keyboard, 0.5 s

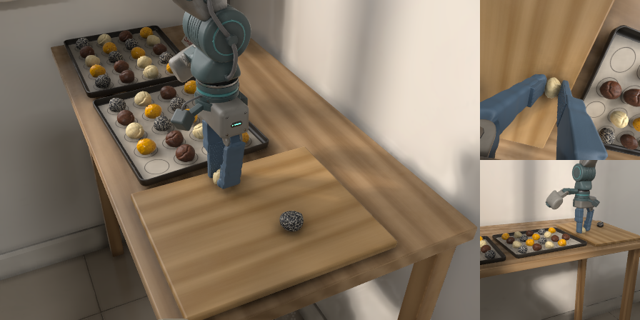R -35 525 682, -1 100 0, -48 0 87, 25. Camera 555, 0 59 80, 100 0 0

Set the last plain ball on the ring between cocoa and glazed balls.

> a8 r55 w40 x3
